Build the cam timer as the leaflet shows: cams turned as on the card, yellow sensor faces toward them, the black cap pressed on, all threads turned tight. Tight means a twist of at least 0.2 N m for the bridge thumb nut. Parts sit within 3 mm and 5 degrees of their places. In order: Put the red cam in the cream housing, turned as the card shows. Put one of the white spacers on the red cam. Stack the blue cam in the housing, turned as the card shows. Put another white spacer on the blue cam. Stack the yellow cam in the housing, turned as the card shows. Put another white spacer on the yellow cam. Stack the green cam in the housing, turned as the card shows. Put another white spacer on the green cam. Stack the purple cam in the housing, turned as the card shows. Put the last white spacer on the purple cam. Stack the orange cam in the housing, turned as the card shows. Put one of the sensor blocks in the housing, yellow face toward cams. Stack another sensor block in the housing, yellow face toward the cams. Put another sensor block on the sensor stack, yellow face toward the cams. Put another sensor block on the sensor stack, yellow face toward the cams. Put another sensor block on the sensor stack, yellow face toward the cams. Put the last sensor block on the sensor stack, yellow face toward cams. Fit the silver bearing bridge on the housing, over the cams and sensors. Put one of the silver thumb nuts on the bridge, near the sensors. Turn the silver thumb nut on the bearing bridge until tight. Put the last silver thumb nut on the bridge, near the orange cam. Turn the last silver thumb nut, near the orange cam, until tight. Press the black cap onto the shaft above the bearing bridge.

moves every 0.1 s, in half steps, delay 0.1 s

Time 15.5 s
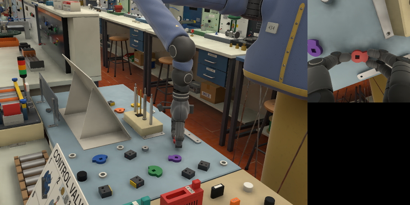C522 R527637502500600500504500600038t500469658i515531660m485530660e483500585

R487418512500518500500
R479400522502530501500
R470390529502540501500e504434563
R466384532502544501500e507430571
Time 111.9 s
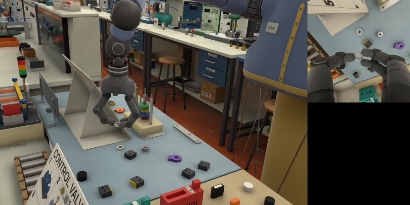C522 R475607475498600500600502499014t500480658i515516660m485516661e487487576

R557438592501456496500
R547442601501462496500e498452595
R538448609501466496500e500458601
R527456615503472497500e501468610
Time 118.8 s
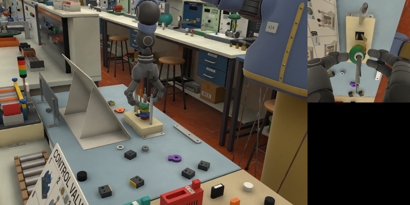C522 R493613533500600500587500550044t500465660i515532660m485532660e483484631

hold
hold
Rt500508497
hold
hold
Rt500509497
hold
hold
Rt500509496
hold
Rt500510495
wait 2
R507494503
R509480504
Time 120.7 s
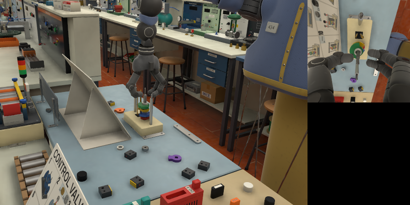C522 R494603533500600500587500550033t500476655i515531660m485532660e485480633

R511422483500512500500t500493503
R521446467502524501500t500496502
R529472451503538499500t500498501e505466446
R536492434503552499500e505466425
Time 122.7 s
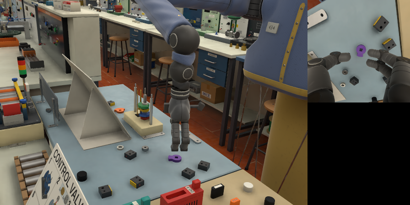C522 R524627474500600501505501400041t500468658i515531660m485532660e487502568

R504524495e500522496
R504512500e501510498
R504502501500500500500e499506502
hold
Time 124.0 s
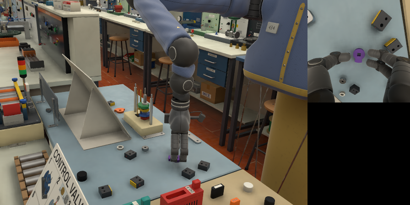C522 R524636473500600500499500400041t500468658i515531660m485532660e488509565

R502514501
R502508501
R503504499
hold
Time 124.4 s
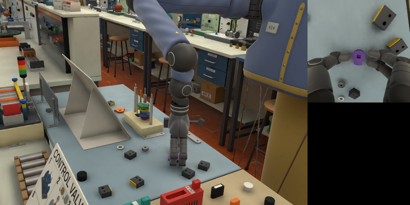C522 R524639472500600500499500400041t500468658i515531660m485532660e488511565

hold
Rt500501500
Rt500505500i500495500m500495500
R502498501
Rt500504500
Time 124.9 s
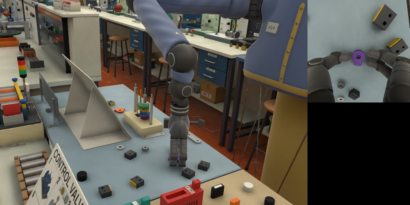C522 R524639472500600500499500400037t500470658i515530660m485530660e488512564

Rt500503500i500495500m500495500
Ri500495500m500496500
Rt500497500m500496500
Ri500501500m500499500
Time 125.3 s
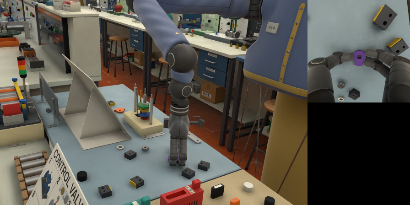C522 R524639472500600500499500400029t500473659i515525660m485525660e488512565

Rt500502499i500499500m500499500
Rt500506497i500497498m500497498
Rt500510497i500493498m500494498
Rt500505498i500495498m500496498
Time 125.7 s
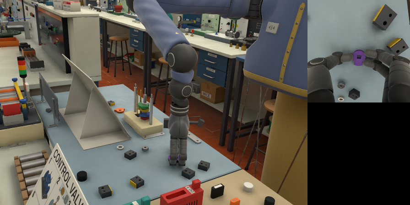C522 R524639472500600500499500400028t500473658i515524660m485523660e488512565

Rt500504499m500496499
R502488501500498500500
R501472503
R498452510500488500500e496462516
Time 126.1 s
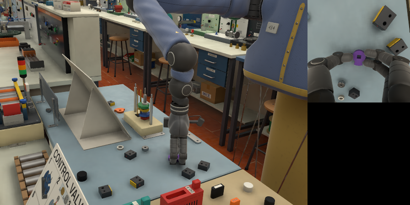C522 R523638473500600500500500400026t500474658i515523660m485523660e488511565

R492434521500474500500t500505498i500495498m500495498
R482422536500460500500
R476422553500444500500t500506498i500494498m500494498
R472420562500434500500t500507498i500493498e490430571
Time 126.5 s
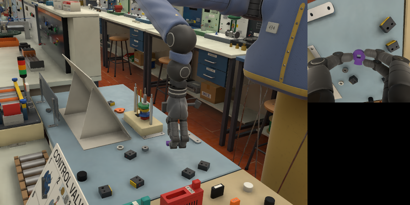C522 R521626477500600500518500402026t500474658i515523660m485523660e486500571

R471420564503430499500t500508497m500493498e495426571
R470420561503430499500m500493497e499428570
R470422561503430499500t500509496i500493497e501434575
R470420563502430501500e504436579
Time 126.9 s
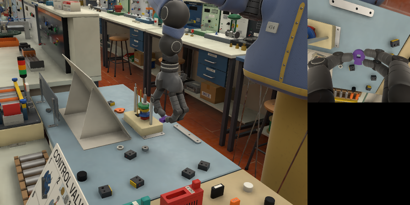C522 R514607493500600500569500427025t500474659i515522660m485522660e485484587

R471420564502430501500e506442579
R469426565503430499500e509446578
R469436565503430499500e511452579
R467452569501430498500e512462582
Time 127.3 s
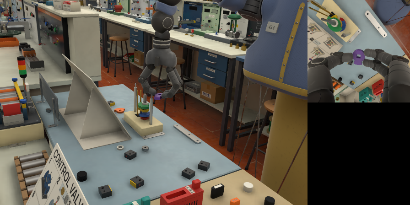C522 R507591507500600500596500473025t500474659i515522660m485522660e486471605

R464472572500432500500
R464490572502436501500
R466500568502440501500
R471506560502448501500e504502557
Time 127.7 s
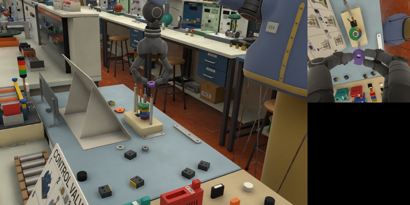C522 R499587523500600499597500523025t500474659i515522660m485522660e489465623

R477508549502458501500e504502546
R485512533502472501500e501508530
R493518519502484501500e496516516
R499514508e495512507
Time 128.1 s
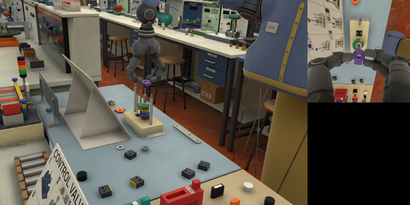C522 R494590532500600500587500549025t500474659i515522660m485522660e490465633

Re497508503
hold
Rt500506497i500495498m500495498
hold
R503500499500496500500
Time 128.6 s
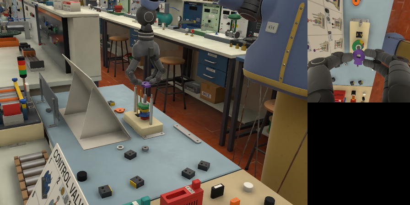C522 R493591533500600500587500550025t500474659i515522660m485522660e489467634

R503502497500490500500
R503502497500490500500
R503504499
R504506500
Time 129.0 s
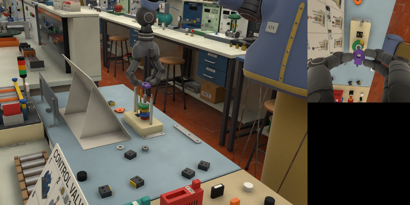C522 R493592533500600500584500554025t500474659i515522660m485522660e489467633

R504508500
R503514499
R503520499e495512496
R504522500
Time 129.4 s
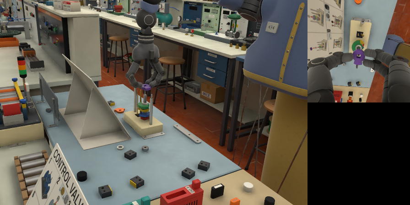C522 R493594533500600500584500554025t500474659i515522660m485522660e488469633

R503518499
R502514501
R503510499
R504510500
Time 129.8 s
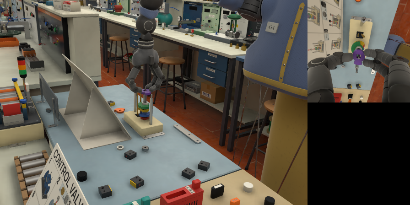C522 R493599533500600500584500554025t500474659i515522660m485522660e487471632

R504510500
R503514499
R503522499t500507496
R502526501
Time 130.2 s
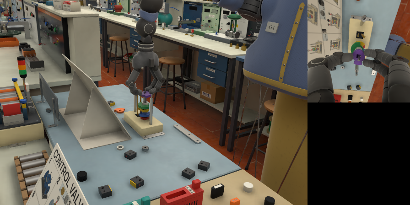C522 R494601533500600500584500554025t500474659i515522660m485522660e487473631

R504524501
R504520501t500507497i500494498m500494498
R504516501t500508496i500493497m500493497e496510499
R504508500t500509496e498504499
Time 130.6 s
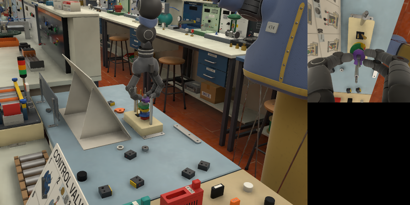C522 R493607533500600500584500554025t500474658i515522661m485522660e485476630

R504502500
hold
hold
R503498499
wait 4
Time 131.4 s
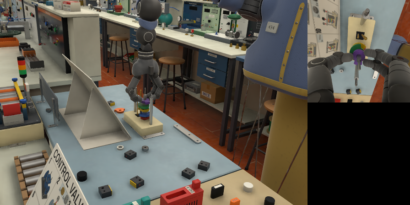C522 R493609533500600500584500554025t500474658i515522661m485522660e485476630

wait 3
Rt500508497
Rt500503499i500497499m500497499
Rt500499500i500501500m500501500
R504500501t500498500i500502500m500502500
Rt500496500i500504500m500504500
R503498499t500494500i500506500m500506500
R503496499t500489503i500513503m500513503
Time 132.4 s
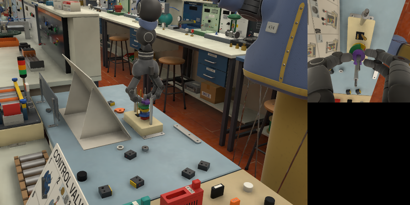C522 R494609533500600500584500554030t500472658i515525661m485525661e485476630

Rt500487511i500520516m500520516
Rt500478518i500525517m500525517
Rt500481514i500519512m500519512
Ri500511504m500511504
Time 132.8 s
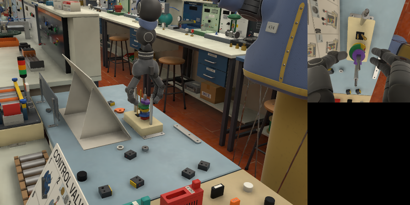C522 R494609533500600500584500554073t500453672i515549676m485549676e485476630

hold
Rt500499500
Rt500499500
hold
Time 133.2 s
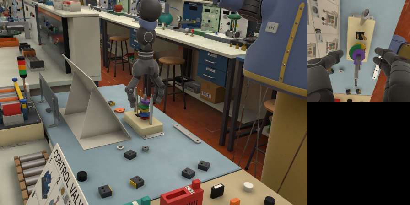C522 R494609533500600500584500554088t500444676i515555678m485555678e485476630

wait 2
R503486499
R503472499
R503452499
R503436499
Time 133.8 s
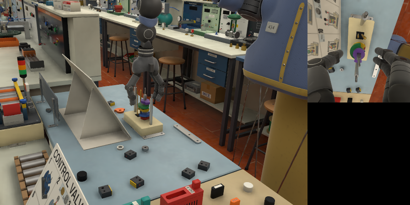C522 R494605533500600500584500554090t500443677i515555678m485555678e486475630

R504430495e514462514
R508438490500502500500
R513466477503506499500
R519502462503508499500
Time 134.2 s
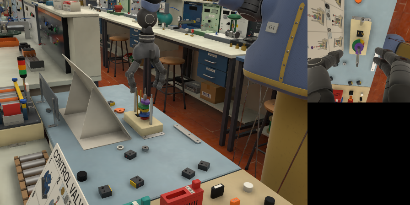C522 R494592532500600500585500553090t500443677i515555678m485555678e489467633

R526532443503512499500
R535546432503518499500e484528419
R533552425503518499500e485534409
R521554422501514498500e488540412
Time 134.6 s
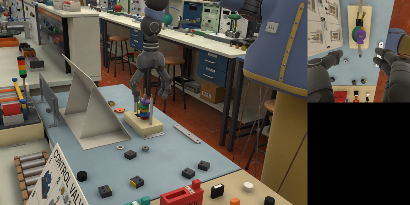C522 R500600519501600502590498544090t500443677i515555678m485555678e486470618

R498556422501510498500e491542417
R472558421
R460556425500500500500
R459552433500498500500
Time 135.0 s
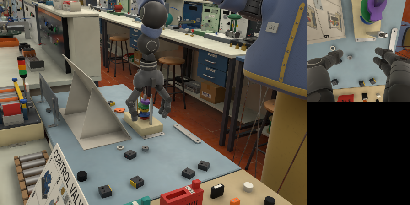C522 R497613502503600504592496538090t500443677i515556678m485555678e485478598

R468548449500498500500
R478546468
R489538485
R497528497e499520487
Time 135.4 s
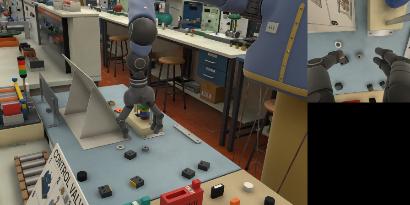C522 R491623492504600505592494539090t500443677i515556678m485555678e485487585

R502514501
R503502499
hold
hold
R490506505
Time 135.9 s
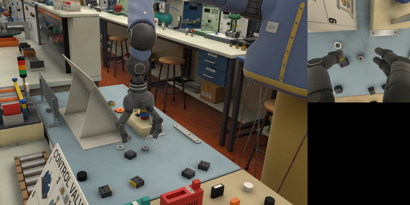C522 R490627492504600504592495539090t500443677i515556678m485555678e484489584

R479514509
R479524509
R487528506
R497522503
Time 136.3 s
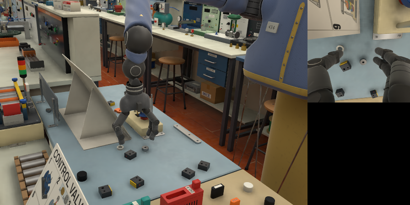C522 R487630493504600504592495539090t500443677i515556678m485555678e484492585

R502510501
R504508501
Rt500499500
hold
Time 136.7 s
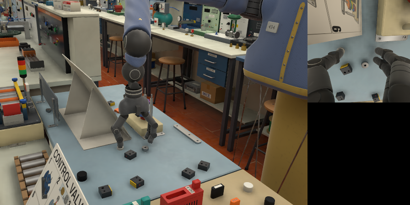C522 R486633493502600503592497539089t500444677i515556678m485555678e483493585

Rt500499500
hold
R502502501
R504500501
R507500498t500498501
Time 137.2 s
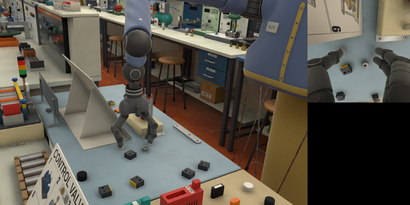C522 R486633493502600503592497539089t500444676i515556678m485555678e483493585

R510500495
R518500492
R523502490
R524502488t500502500
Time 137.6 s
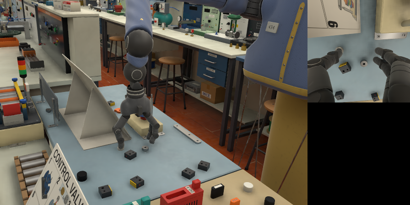C522 R488632492502600503592497539092t500440677i515556678m485555678e484493584

R524502488
R521502489t500503500
R515500493t500503500
R510494495t500504500
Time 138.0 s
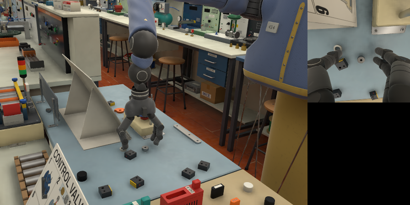C522 R492633490502600503592497539092t500441677i515556678m485555678e484494582

R507488498
R503478497t500502500
R501474498t500499500e504486495
R503480499t500499500
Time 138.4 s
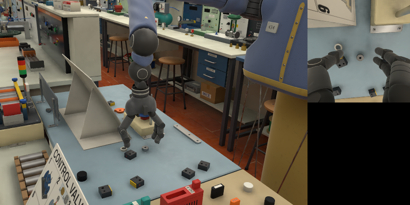C522 R492630489503600504592496539089t500444677i515556678m485555678e484493582

hold
hold
hold
R503484499500502500500t500508500i500492500m500491500
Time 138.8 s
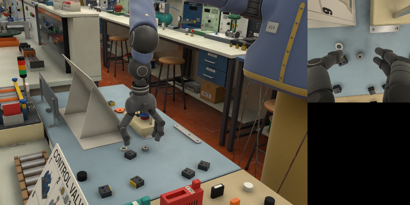C522 R492628490504600504592495539089t500444677i515556678m485555678e485491582

R505470498500506500500t500512495i500488495m500488495
R508464495501522503500t500512494i500488494m500488494
R514468492501538503500t500511489i500488487m500487486
R515478489501550503500t500512486i500488486m500488486
